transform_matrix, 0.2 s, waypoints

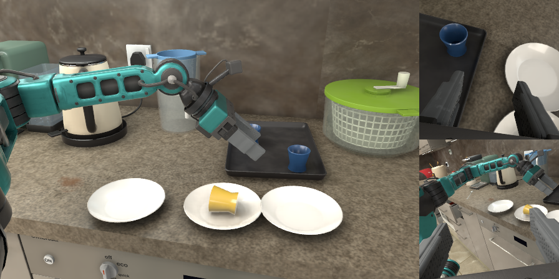R 377 -64 1172, -29 96 -7, 96 29 -4, 94. L 494 420 1022, 70 -27 -66, -39 -92 -3, 61. Camera 179 -118 1318, 35 84 -42, 92 -39 -1
right matrix: 0.023 0.957 -0.288 0.377 0.079 0.285 0.955 -0.064 0.997 -0.045 -0.069 1.172; gripper: 0.094
left matrix: 0.604 -0.390 0.695 0.494 -0.279 -0.920 -0.274 0.420 0.747 -0.029 -0.665 1.022; gripper: 0.061

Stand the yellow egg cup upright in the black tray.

right matrix: 0.023 0.958 -0.287 0.377 0.080 0.285 0.955 -0.064 0.997 -0.045 -0.070 1.172
left matrix: 0.639 -0.475 0.605 0.441 -0.365 -0.880 -0.305 0.404 0.677 -0.026 -0.736 1.015
